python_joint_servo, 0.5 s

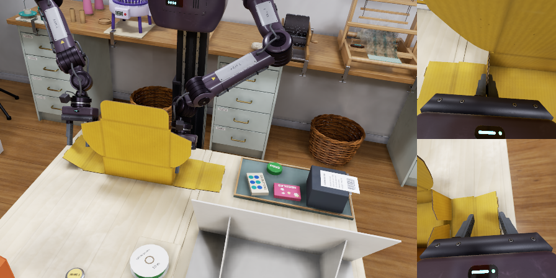R joints 57 63 -96 100 -22 -29 110, 514 -270 52, 53 9 -85, -1 -99 -11, 57. L joints 61 27 -101 85 -34 -48 127, 550 73 33, 56 0 -83, 0 -100 0, 2. Torso joints 907. Base. Camera 1446 263 804, -81 -8 -57, -15 99 8
right.servo_j([0.998, 1.097, -1.681, 1.751, -0.389, -0.512, 1.918])
right.gripper.move(0.057)
left.servo_j([1.070, 0.475, -1.759, 1.477, -0.587, -0.841, 2.213])
left.gripper.move(0.002)
torso.move(0.907)
base.move(0.000, 0.000, 0.000)

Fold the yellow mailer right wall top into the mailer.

right.servo_j([0.942, 1.079, -1.696, 1.655, -0.287, -0.426, 1.858])
right.gripper.move(0.056)
left.servo_j([1.060, 0.456, -1.752, 1.436, -0.611, -0.798, 2.207])
left.gripper.move(0.000)
torso.move(0.906)
base.move(0.000, 0.000, 0.001)
